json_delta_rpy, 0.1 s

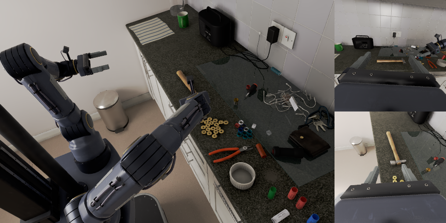R 556 107 166, 21 77 -59, 98 -18 12, 65. L 271 411 301, 99 -9 -7, -10 -100 -2, 110. Camera 307 -559 844, 13 68 -72, 92 -35 -17

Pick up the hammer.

{"right": {"position": {"x": 13.2, "y": 17.8, "z": -8.2}, "rotation": {"roll": -0.5, "pitch": 1.9, "yaw": 2.3}, "grip": 0.55}, "left": {"position": {"x": -0.3, "y": 0.1, "z": 0.0}}}
